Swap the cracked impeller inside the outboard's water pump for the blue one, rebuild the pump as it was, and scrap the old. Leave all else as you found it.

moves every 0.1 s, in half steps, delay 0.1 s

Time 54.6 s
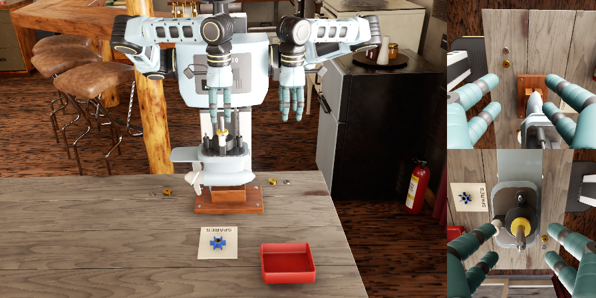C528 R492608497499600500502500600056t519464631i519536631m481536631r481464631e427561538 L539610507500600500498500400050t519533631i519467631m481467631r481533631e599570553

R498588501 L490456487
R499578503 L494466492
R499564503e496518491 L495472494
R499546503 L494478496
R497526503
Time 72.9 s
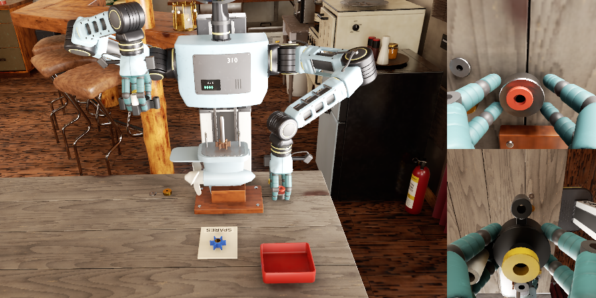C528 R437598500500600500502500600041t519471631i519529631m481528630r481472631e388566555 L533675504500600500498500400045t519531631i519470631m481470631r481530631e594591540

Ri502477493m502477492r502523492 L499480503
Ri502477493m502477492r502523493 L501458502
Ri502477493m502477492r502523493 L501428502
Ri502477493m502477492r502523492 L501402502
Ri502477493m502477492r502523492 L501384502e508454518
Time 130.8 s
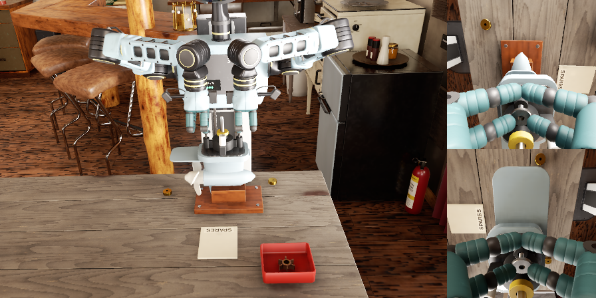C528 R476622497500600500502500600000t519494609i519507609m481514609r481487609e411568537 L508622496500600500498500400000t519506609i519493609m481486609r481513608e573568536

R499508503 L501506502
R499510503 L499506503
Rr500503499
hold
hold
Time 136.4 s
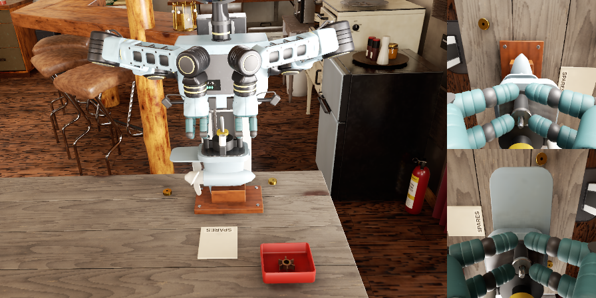C528 R475626497500600500502500600011t518486609i519513609m481517609r481484609e410570537 L508626496500600500498500400011t519514609i519487609m481483609r481516609e573570535

Lt500508500r500507500
Lr500503500
hold
R501496502 L499496503
R502480504 L501480502
R502458504 L501458502
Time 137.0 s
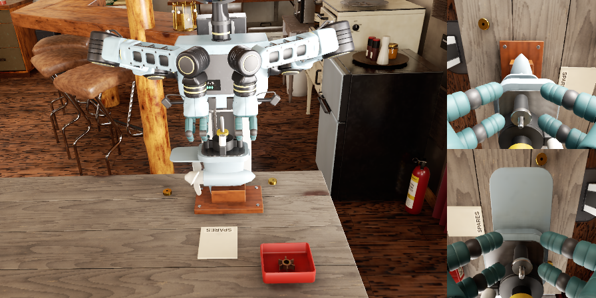C528 R475626497500600500502500600033t518475610i519525610m481525610r481475610e410570537 L508626496500600500498500400034t519525610i519475610m481475610r481525609e573570535

R498440505 L502440505
R492434506 L507434510
R475448513 L521446521
R454466520e463488525 L535466535
R424484532e432496539 L558484555
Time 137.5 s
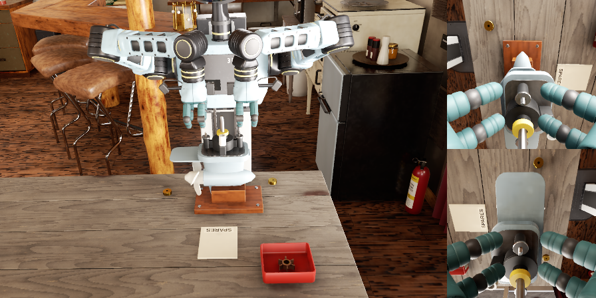C528 R474615498500600500502500600034t518475610i519525610m481525610r481475610e409566539 L509615497500600500498500400034t519525610i519475610m481475610r481525609e574566537

R400494541 L578494572500498500500
R386504549 L590504584
R384516550 L593516585e597518564
R397536544 L583536577
R415558536 L567560562
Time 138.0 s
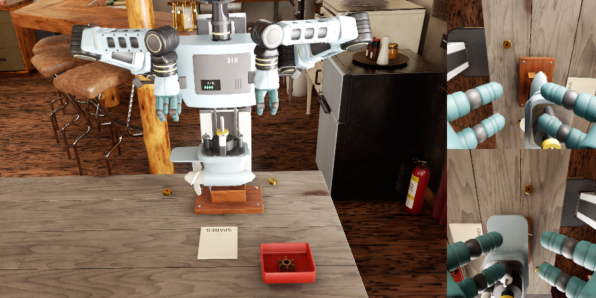C528 R456614505500600499502501600034t518475610i519525610m481525610r481475610e391568550 L523614510500600499498499400034t519525610i519475610m481475610r481525609e592567548

R441588524 L546588543
R463610515 L529610526
R482626508e479542503 L515624515
R493630503e490538493 L506630508
R497632503e498540486 L502632505
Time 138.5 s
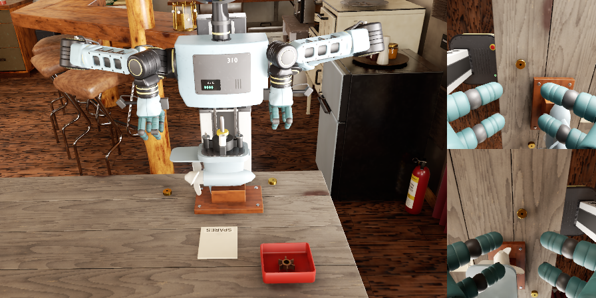C528 R441633510500600500502500600034t518475610i519525610m481525610r481475610e380579556 L534633520500600500499500400034t519525610i519475610m481475610r481525609e603576554

R500632504e501540482 L500632504
R500628504 L502628504
R502622504 L499622503
R501600502 L502600504
R501574502 L501574502e487522482
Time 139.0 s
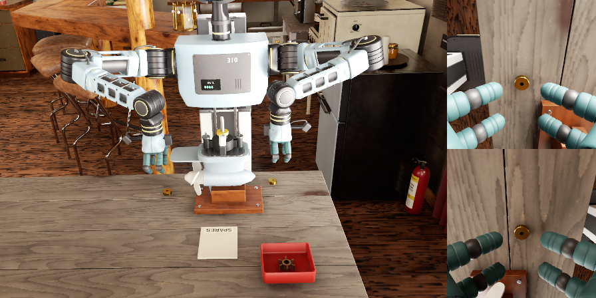C528 R441661510500600501502499600034t518475610i519525610m481525610r481475610e380587553 L535661521500600501499501400034t519525610i519475610m481475610r481525609e602586549

R499542503 L501542502
hold
hold
R501500502
hold
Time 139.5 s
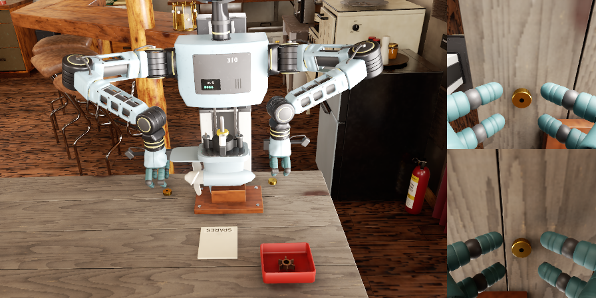C528 R441671510500600500502500600034t518475610i519525610m481525610r481475610e381590551 L535671521500600500499500400034t519525610i519475610m481475610r481525609e601588547

hold
R501512502 L500514500
R501526502 L500528500
R501538502 L498540501
R501542502 L500542500
R501538502 L501538502
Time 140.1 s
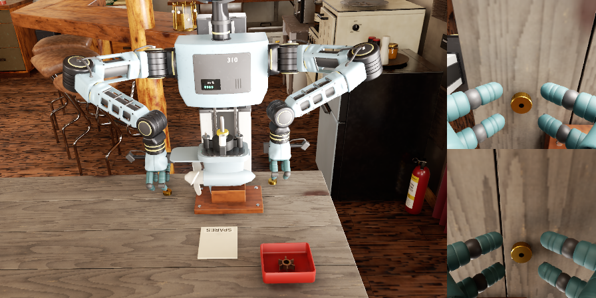C528 R441675510500600500502500600034t518475610i519525610m481525610r481475610e382592550 L534675521500600500498500400034t519525610i519475610m481475610r481525609e600590546

R501532502 L501532502498502501500
R501520502 L500520504
R501510502
hold
L501500502
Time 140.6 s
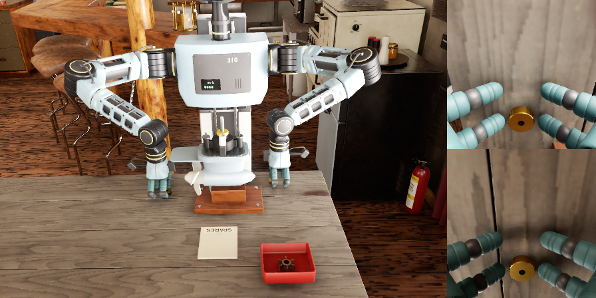C528 R441681510500600500502500600034t518475610i519525610m481525610r481475610e383594548 L534681521500600500498500400034t519525610i519475610m481475610r481525609e599593545

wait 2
Rt500503499i500496499m500496499r500504499 L500502500t500496499i500504499m500504499r500495499
R501502502
Rt500505499i500496499m500496499r500504499 Lt500495500i500505500m500505500r500495500
Rt500505500i500495500m500495500r500505500 L501502502t500495500i500505500m500505500r500495500
Rt500505500i500495500m500495500r500505500 Lt500495500i500505500m500505500r500495500
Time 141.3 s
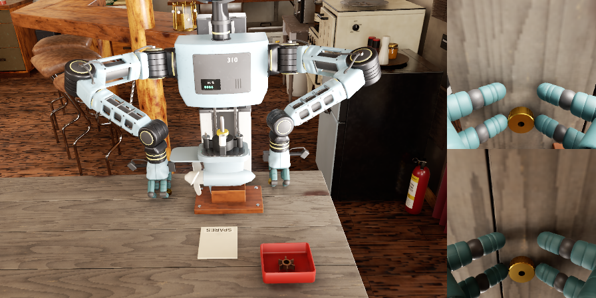C528 R441681510500600500502500600027t518479609i519522609m481521609r481478609e383594548 L534681521500600500498500400026t519521609i519479609m481479609r481521609e599593544

Rt500505500i500495500m500500501r500500501 Lt500495500i500505500m500500501r500499500
Rt500505500i500495500m500501500r500499500 Lt500495500i500505500m500499500r500501500
Rt500505500i500495500 Lt500495500i500505500
Rt500505500i500495500 Lt500495500i500505500
Rt500505500i500495500 Lt500495500i500505500
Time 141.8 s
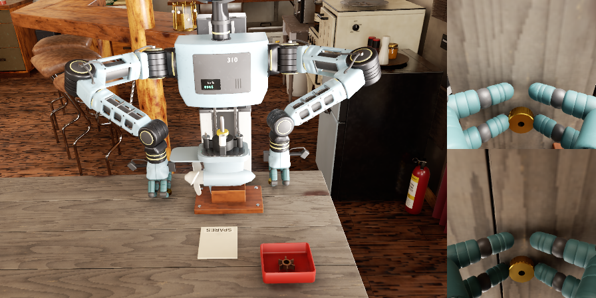C528 R441681510500600500502500600012t518487609i519515609m481520609r481480609e383594548 L534681521500600500498500400011t519513609i519486609m481480609r481519609e599593545

Rt500505500i500495500 Lt500495500i500505500
Rt500505500i500495500 Lt500495500i500505500
Rt500505500i500495500 Lt500496500i500505500
Ri500495500 Lt499500500i500501500
Rt500500499i500499499m500497499r500503499 Lt500500499i500502498m500503499r500497499
